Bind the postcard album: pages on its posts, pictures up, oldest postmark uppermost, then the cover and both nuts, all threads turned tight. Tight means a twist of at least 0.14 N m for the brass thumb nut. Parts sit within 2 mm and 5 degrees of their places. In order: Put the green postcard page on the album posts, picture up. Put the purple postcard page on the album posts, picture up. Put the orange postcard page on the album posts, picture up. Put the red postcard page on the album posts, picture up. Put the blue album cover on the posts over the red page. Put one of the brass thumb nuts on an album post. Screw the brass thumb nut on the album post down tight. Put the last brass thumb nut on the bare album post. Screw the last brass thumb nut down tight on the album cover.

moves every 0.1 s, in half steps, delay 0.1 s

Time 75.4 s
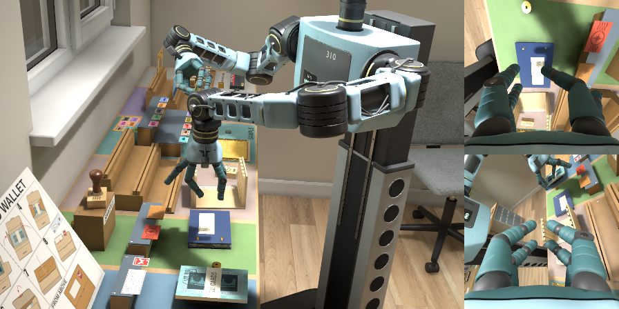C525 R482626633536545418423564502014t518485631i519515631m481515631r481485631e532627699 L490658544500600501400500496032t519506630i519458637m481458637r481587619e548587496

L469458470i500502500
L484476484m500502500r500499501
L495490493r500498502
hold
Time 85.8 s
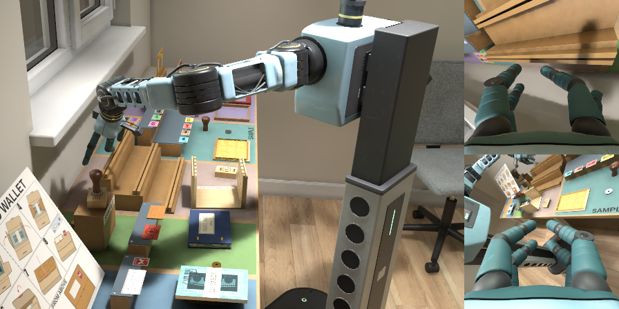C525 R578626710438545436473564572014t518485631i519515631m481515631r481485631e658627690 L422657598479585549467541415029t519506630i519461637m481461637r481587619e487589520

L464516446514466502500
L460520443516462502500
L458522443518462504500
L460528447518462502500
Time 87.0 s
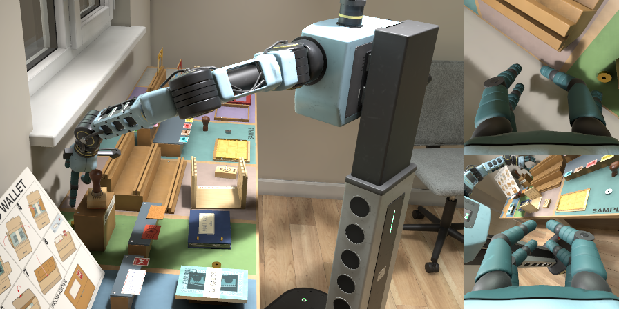C525 R578626710438545436473564572014t518485631i519515631m481515631r481485631e658627690 L406671577466582546525555420029t519506630i519461637m481461637r481587619e486591522

hold
hold
hold
hold
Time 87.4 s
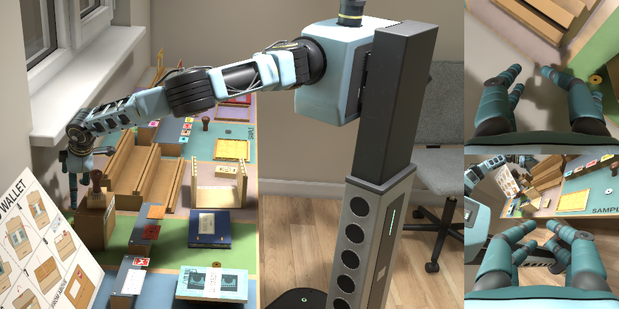C525 R578626710438545436473564572014t518485631i519515631m481515631r481485631e658627690 L405673575474587541535548420029t519506630i519461637m481461637r481587619e483592526

hold
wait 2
Le504510498
hold
Le504514498
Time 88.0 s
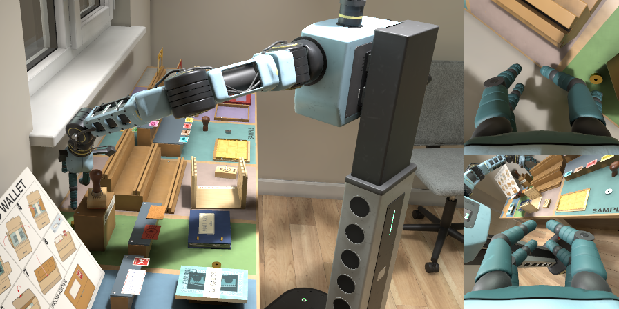C525 R578626710438545436473564572014t518485631i519515631m481515631r481485631e658627690 L405673576474587541535548420029t519506630i519461637m481461637r481587619e483592526

Le504518498
Le506522497
hold
Le509522495
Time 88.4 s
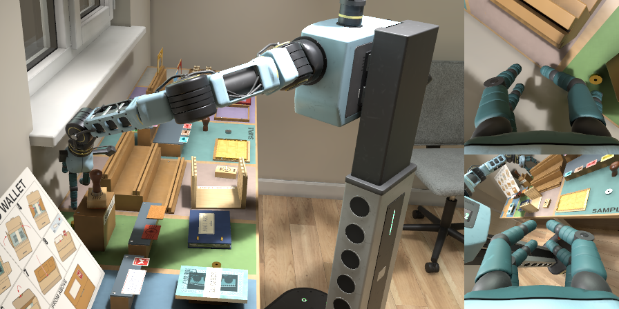C525 R578626710438545436473564572014t518485631i519515631m481515631r481485631e658627690 L405674576474587541535548420029t519506630i519461637m481461637r481587619e484595525

Le506526497
Le511530495
Le513530495
Le508534499
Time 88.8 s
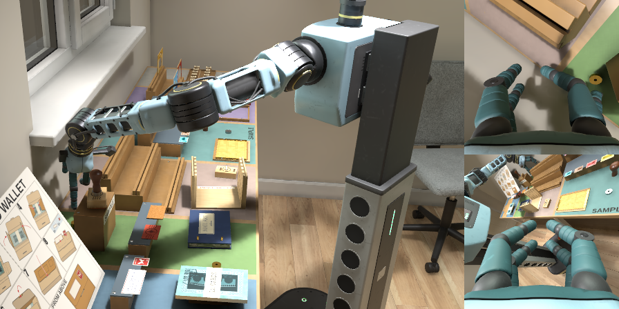C525 R578626710438545436473564572014t518485631i519515631m481515631r481485631e658627690 L405674576474587541535548420029t519506630i519461637m481461637r481587619e485599524

Le510534499
hold
hold
hold
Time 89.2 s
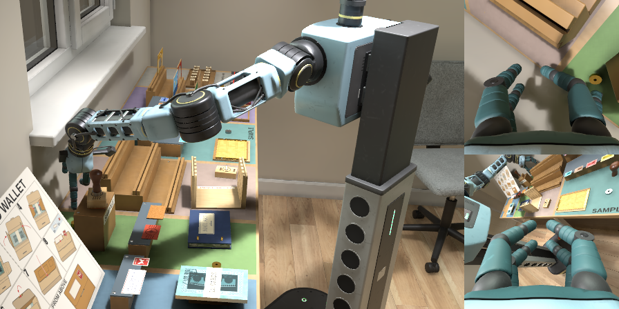C525 R578626710438545436473564572014t518485631i519515631m481515631r481485631e658627690 L405673576474587541535548420029t519506630i519461637m481461637r481587619e487604524

hold
hold
L502508500498500500500
L504516500
L504530500
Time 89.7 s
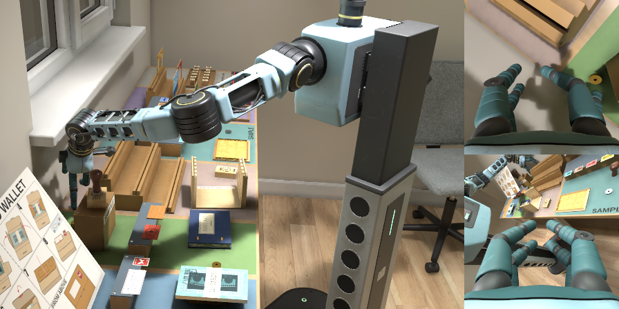C525 R578626710438545436473564572014t518485631i519515631m481515631r481485631e658627690 L405674575474587541535548420029t519506630i519461637m481461637r481587619e487605524

L504536498
L504538498
L504536498
L502528498
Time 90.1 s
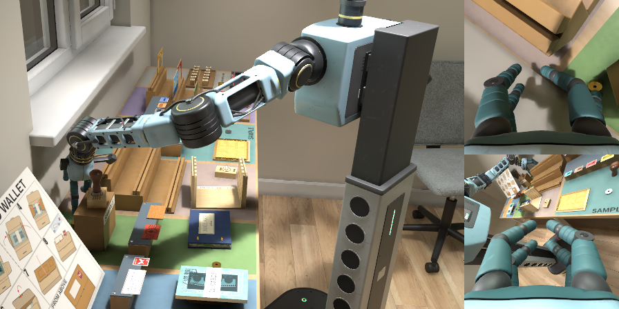C525 R578626710438545436473564572014t518485631i519515631m481515631r481485631e658627690 L405680576474588541535548419029t519506630i519461637m481461637r481587619e487608525

L502522500
L500514500
L502510500
L502506500
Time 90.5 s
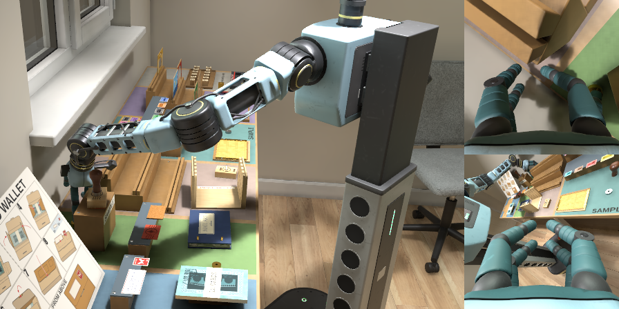C525 R578626710438545436473564572014t518485631i519515631m481515631r481485631e658627690 L405684576474588540535548419029t519506630i519461637m481461637r481588619e487611527

L502504498
hold
hold
L500498516509502505500
L500494536515506508500
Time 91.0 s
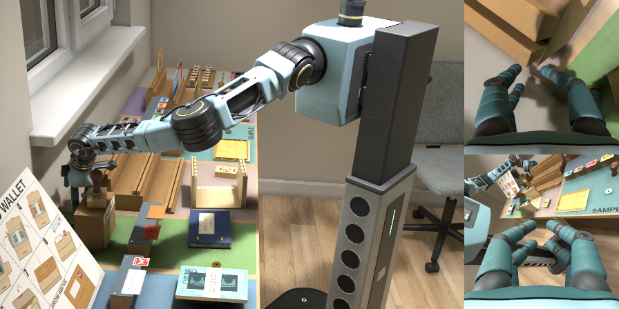C525 R578626710438545436473564572014t518485631i519515631m481515631r481485631e658627690 L405684576474588540535547419029t519506630i519461637m481461637r481587619e487611527

L498488554523508509500
L495486562525510507500
L493486562526508505500
L492486555524508503500r500497503
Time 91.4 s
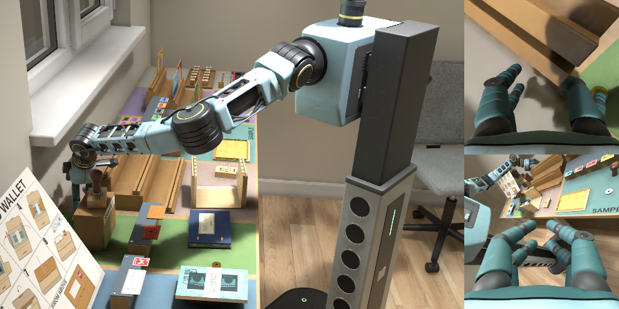C525 R578626710438545436473564572014t518485631i519515631m481515631r481485631e658627690 L405682582473583548530555422029t519506630i519461637m481461637r481592615e487613528

L496468536522508504500
L502446518519508510500r500496503
L510422503520504516500
L521410496522500519500
